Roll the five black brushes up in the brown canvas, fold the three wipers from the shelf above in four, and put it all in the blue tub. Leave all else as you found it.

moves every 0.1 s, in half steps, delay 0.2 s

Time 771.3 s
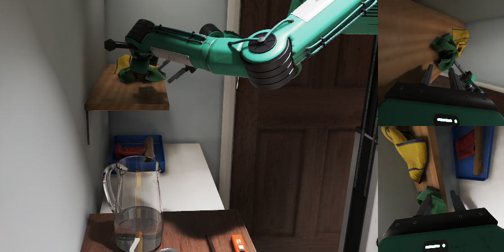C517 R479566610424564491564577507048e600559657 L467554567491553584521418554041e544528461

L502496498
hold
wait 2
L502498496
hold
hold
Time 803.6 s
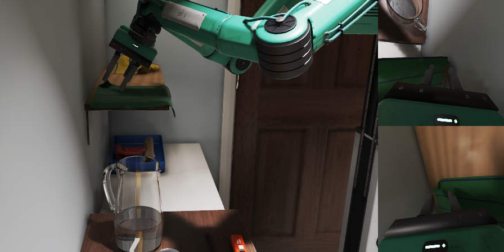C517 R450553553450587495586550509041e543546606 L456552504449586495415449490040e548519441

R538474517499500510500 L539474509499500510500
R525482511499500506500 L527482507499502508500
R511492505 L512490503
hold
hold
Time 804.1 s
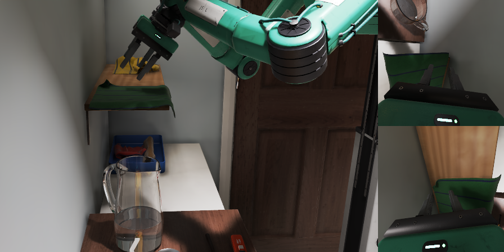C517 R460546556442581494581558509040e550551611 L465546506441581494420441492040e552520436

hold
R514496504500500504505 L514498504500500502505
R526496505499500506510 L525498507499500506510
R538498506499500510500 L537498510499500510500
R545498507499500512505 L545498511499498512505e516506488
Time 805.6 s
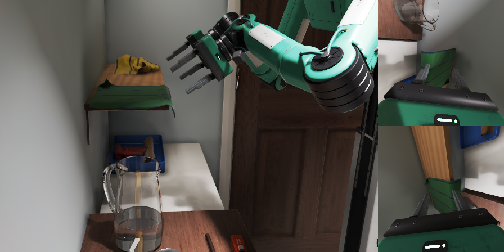C517 R492552561418556491556583506059e584565631 L497552512418557491444418494059e570531429

R522548505498500518500 L524546503498502518500e529516497
R516542504498500514500 L514542502498500514500
R508532501499500510500 L508534501499500510500
R504526500499500506500 L506524501499500506500
L504512500
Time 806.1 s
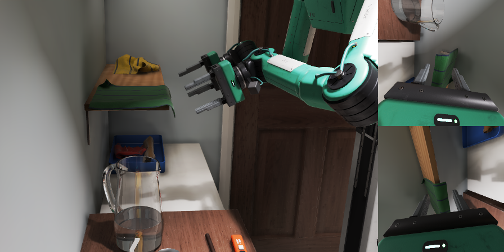C517 R499565561410542491542591505059e600566639 L504565513410542490458409496059e580538429

R504502502
hold
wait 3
L500498500
hold
R502500500
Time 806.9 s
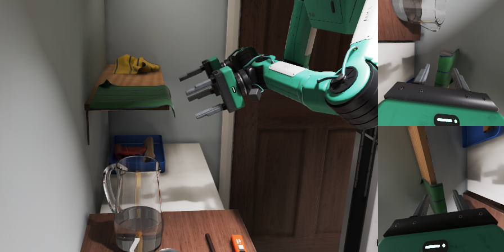C517 R499567561409540491540591505059e603565640 L505567513409541490459409496059e581539429

hold
hold
hold
R492502501500500500508 L492502501500500500508
R482506500500500500511 L482506500500500502511
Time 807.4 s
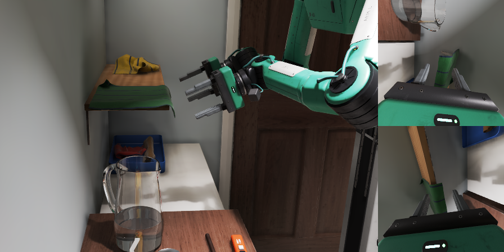C517 R499567561409541491540591505059e603565640 L504567513409541490459409496059e581539429

R468508498 L470508498
R460508497 L460508497500502500500
R456504497 L456506497
R456502497 L458502497e477490505
R460498497 L460498497e477488505
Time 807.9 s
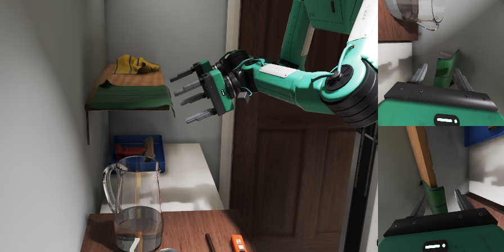C517 R491570561409541491540591505070e598566638 L496569512409540490460409496070e579538430

R466496496498498500496 L466496498502500500496e481492506
R480494498 L478494499
R494494501500500500496 L494492499500500500496
R508490503 L510490501
R518490502500500500496 L518490502500500500496
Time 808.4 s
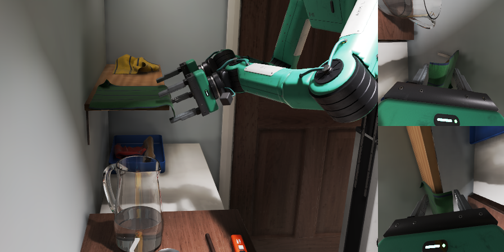C517 R482569560409541490541591504062e590565636 L487569511409541491460409495062e574536432

R520492502 L520492502
R518490502500500500496 L518492502500500500496
R516492502 L516492504
R514492502500500502496 L514492502498500500496
R512492503 L512492501
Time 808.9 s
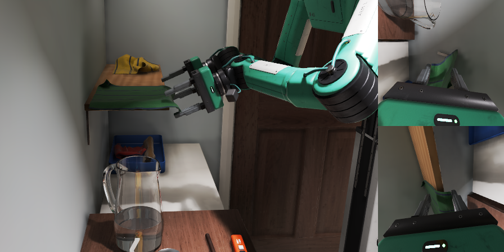C517 R486567560409541490541591504054e592565637 L491567512409541491460409495054e575536431

R510492503500500500496 L510492503500500502496
R506492501 L506492503
R504494500500500500496 L504492500500500500496
R504494500 L502492500
R504492500500500500496 L504494502500500500496
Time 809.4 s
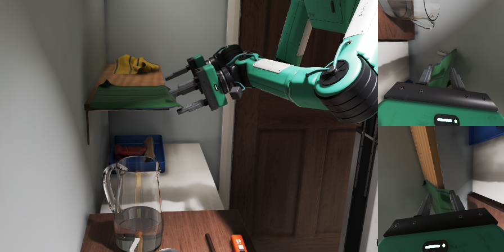C517 R488565560409541490540591504042e593565637 L493565512409540490460408496042e576536430

L504494502
R502496500500500500496 L504494502500500500496
L502496500
R502496502500500500496 L502498500500500500496
hold
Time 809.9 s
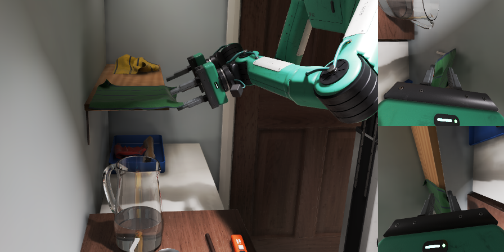C517 R488565560409541490540591505034e593565637 L493564512409541490460409496034e576536430

R502498500500500500496 L502498502500500500496
hold
R502498500500500500496 L502498500500500500496
hold
R502498500500500502496 L502498500500500502496
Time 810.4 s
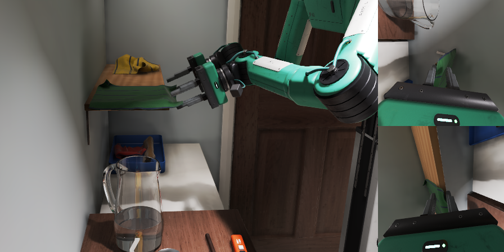C517 R488564560409541490541591505022e593565637 L493564512409541491459409496022e576536430

hold
R502500500500500500496 L504498502500500500496
hold
R502498502498500500496 L502498502500500500496
hold
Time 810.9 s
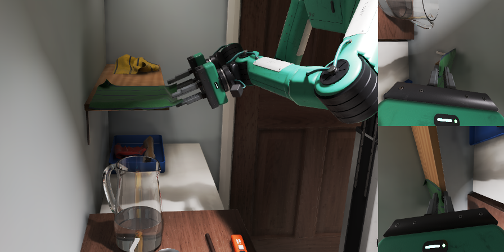C517 R488564560409541490540591505014e593565637 L493564512409540491460408496014e576536430

R504498500500500500497 L502498500500500500497
hold
R502498500500500500497 L502498500500500500497
hold
hold
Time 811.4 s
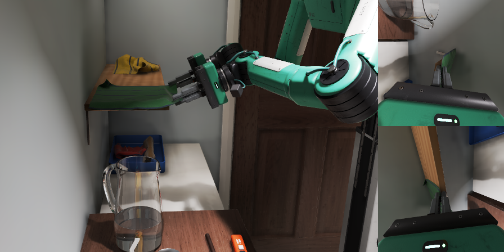C517 R488564560409541490540591504002e593565637 L493564512409540491460409496002e576536430

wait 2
R506492501500500498505 L506492503500500498505
R510486501501500494500 L508486503501500494500
R512480501501500492500 L512480501501500492500
R514474502501500488500 L514476502501500488500
R516468504502502484500 L516468504502500484500e480484496
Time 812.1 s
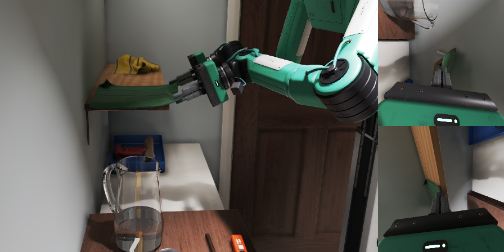C517 R489563560410543490542590504002e592565637 L494563512410542491458409496002e576536430

R518462504502502482500 L516462502502498482500e476480497
R516460502502500480500 L516460502500498480500
R514458502503500478500 L514460504503500478500
R514458502503500476500 L512458503503500476500
R510456501503500476500 L510456501503500476500
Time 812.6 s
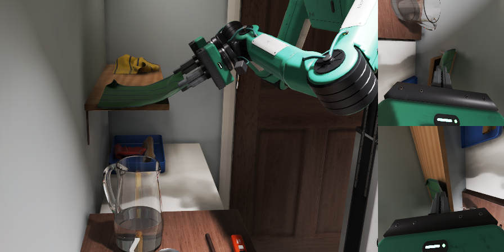C517 R492554561417556491555583506002e587565633 L497554512417556491445417494002e571532429

R506456501503500476500 L508456503503500474500
R506456501501500474500 L506456503503500474500
R506462503503500476500 L506462503501500478500
R506468503502500482500 L506468503500500482500
R506476501502500486500 L504474500502500486500
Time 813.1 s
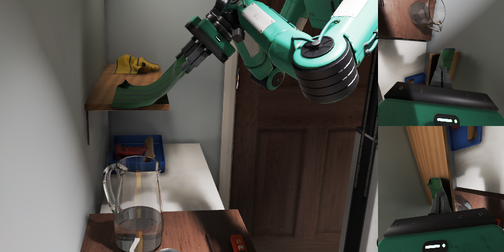C517 R494543561432573492573568507002e574563622 L499543513433574493427432492002e563527431

R506482503501502490500 L504482500501500490500
R504490502 L504490502
L504496502
hold
hold
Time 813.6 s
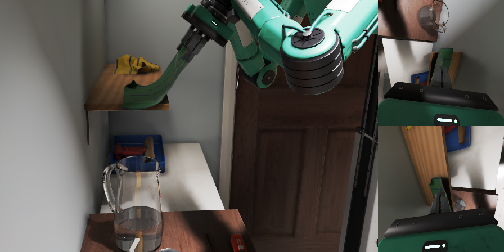C517 R495537561442581494581559508002e566560615 L500538513442581494419441492002e559524433

hold
hold
L502500502
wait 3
R502492502 L502490500
R500482502 L502482500
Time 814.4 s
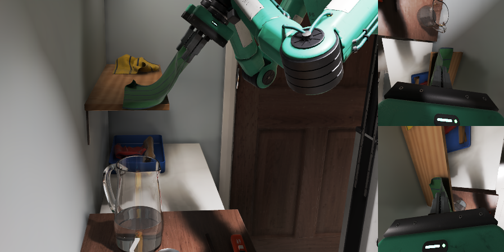C517 R495537561441581494580559508002e566560615 L500538513442581494419441492002e559524433

R500472502 L500472498
R500468502500498500500e481492476 L500466498500498500500
R498468502e505500442 L500468498
R500478502e528506419 L502476500
R504490500e525504443
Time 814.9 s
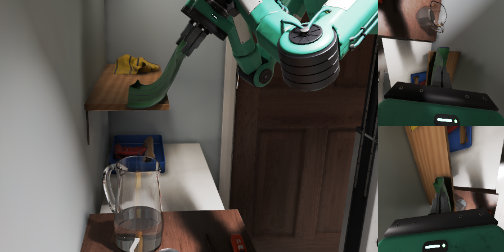C517 R494532561441581493580559509002e563559612 L499532512442581494420441491002e557522433

Re509500479
hold
L500498504
hold
R502498502
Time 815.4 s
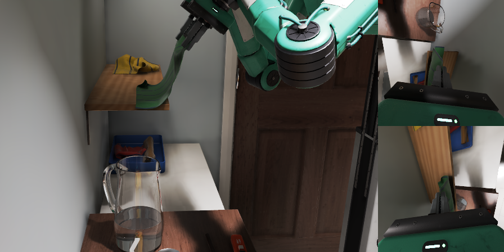C517 R494530561441581494580559509002e567560601 L499530512442581493420441491002e555521434

L504496500
hold
hold
hold
hold
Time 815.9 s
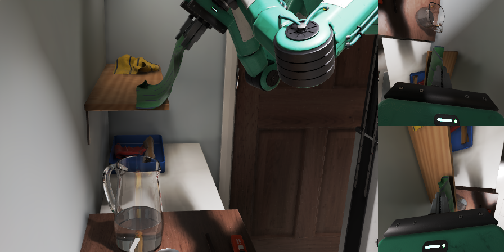C517 R494530561441581493580559509002e567560601 L499529512442581493420441491002e555521434

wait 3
R496504502500500498500 L496504502
R488510501 L488510501
R480516500 L480516498500500498500
R474522499 L474522497
R472524499500500498500 L470524496502502498500
R474522501 L472524497
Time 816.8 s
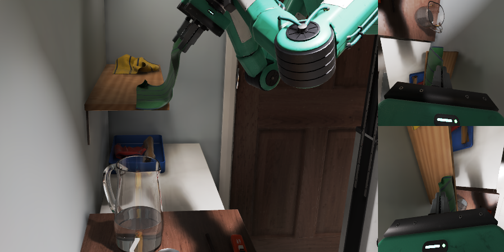C517 R491532561442581494581558509002e567560602 L496532512442581493419442491002e556521433

R478518499 L478518497
R486514500 L486512500
R494506503 L494506501
hold
hold
